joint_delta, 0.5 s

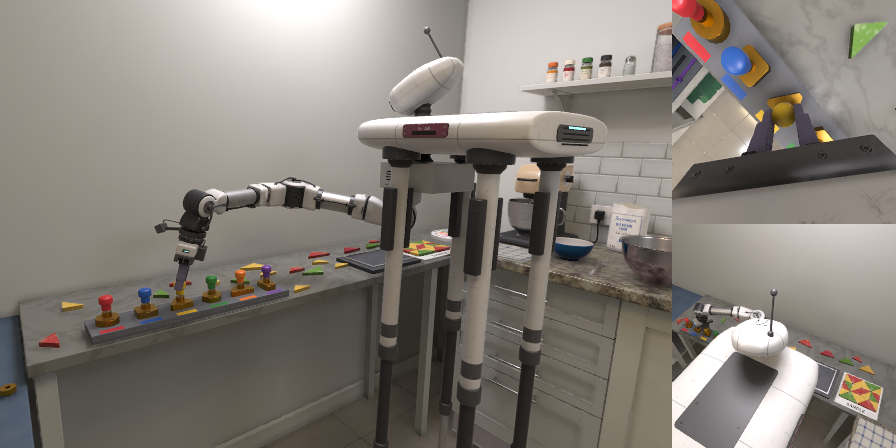R joints -38 99 -93 74 -92 80 -129, 428 645 948, 12 23 -97, 88 -48 -1, 28. Torso joints 622. Base. Camera -644 982 1320, 76 -62 -19, -63 -78 2

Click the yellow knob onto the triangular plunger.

R497479484497487480502472
